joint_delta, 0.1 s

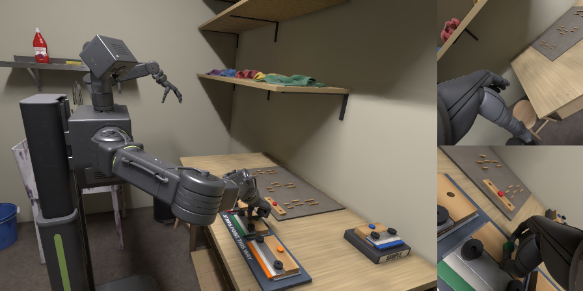R joints 86 63 -105 110 48 -51 63, 536 -266 45, 0 0 -100, 100 4 0, 8, tips 14 25 90, 15 52 92, 5 38 53, -9 35 47, -18 35 43. L joints 39 119 -16 109 114 -69 10, 378 449 372, 0 0 -100, -100 0 0, 81, tips 13 10 103, 18 -89 104, 3 -90 105, -11 -90 102, -24 -88 86. Torso joints 670. Base. Camera 95 -868 559, 39 87 -31, 92 -39 6

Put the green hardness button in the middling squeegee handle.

R496499499499495503503492t501502499i500498499m500500500r500500500l501499501 B500500500
